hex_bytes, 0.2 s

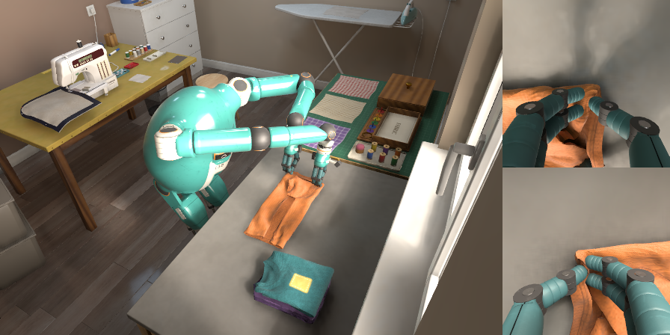R 240 1048 1188, -10 98 -18, -53 -21 -82, 0, tips 0 -7 142, 12 6 145, -12 6 145. L 125 1034 1266, -8 99 -15, 64 17 75, 5, tips 0 12 145, 12 -10 146, -12 -10 147. Base. Camera 1066, -3 62 78, 100 5 0

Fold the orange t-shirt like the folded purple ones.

800800800800800800FFF8008008008008008008008008008008077F37F78097FFE378008138018007DD8008007DD7FF800800800
